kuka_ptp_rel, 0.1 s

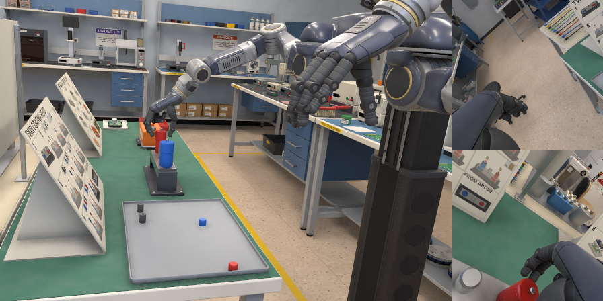R joints 84 102 -113 94 86 -32 24, 477 -460 1003, -1 0 -100, 99 -14 -1, 42, tips 15 19 124, 24 75 125, 6 76 126, -10 40 66, -21 39 59. L joints 94 88 -46 112 94 -96 18, 362 380 1226, 0 0 -100, -100 0 0, 96, tips 15 12 123, 21 -106 124, 4 -106 125, -13 -107 122, -28 -104 102. Torso joints 645. Base. Camera 664 867 1314, -29 -92 -26, -96 28 8

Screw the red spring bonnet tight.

R: PTP_REL {A1 1.15, A2 -3.89, A3 4.03, A4 -2.37, A5 4.55, A6 -4.20, A7 -13.30}
R: GRIP(41.5)
L: PTP_REL {A1 0.00, A2 0.03, A3 0.04, A4 -0.05, A5 0.04, A6 -0.02, A7 -0.02}
